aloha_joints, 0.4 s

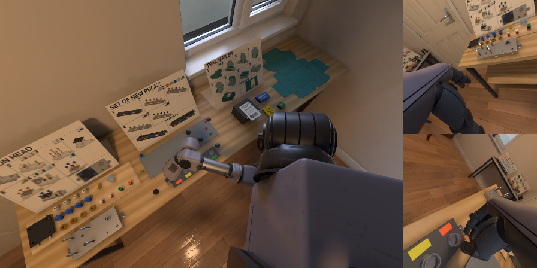R joints -17 1 118 32 -75 -75, 351 -195 61, 23 -9 -97, 35 94 0, 15, tips 15 31 124, 22 61 125, 5 61 126, -12 42 58, -28 39 53. L joints -29 19 141 8 -74 16, 320 310 187, 0 0 -100, -100 0 0, 96, tips 15 12 123, 26 -105 124, 5 -106 125, -16 -106 122, -40 -102 103. Torso joints 612. Base. Camera 176 -61 865, 11 -43 -89, -97 -25 0
[-0.501, 0.339, 2.455, 0.143, -1.290, 0.272, 1.00, 0.015, 0.012, 0.123, 0.026, -0.105, 0.124, 0.005, -0.106, 0.125, -0.016, -0.106, 0.122, -0.040, -0.102, 0.103, -0.302, 0.020, 2.060, 0.550, -1.315, -1.304, 0.15, 0.015, 0.031, 0.124, 0.022, 0.061, 0.125, 0.005, 0.061, 0.126, -0.012, 0.042, 0.058, -0.028, 0.039, 0.053, 0.612, 0.000, 0.000, 0.000]

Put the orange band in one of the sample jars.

[-0.501, 0.339, 2.455, 0.142, -1.290, 0.272, 1.00, 0.015, 0.012, 0.123, 0.026, -0.105, 0.124, 0.005, -0.106, 0.125, -0.016, -0.106, 0.122, -0.040, -0.102, 0.103, -0.299, 0.022, 2.047, 0.559, -1.319, -1.315, 0.00, 0.016, 0.040, 0.122, 0.022, 0.058, 0.124, 0.005, 0.057, 0.124, -0.012, 0.042, 0.058, -0.027, 0.039, 0.053, 0.612, 0.000, 0.000, 0.000]
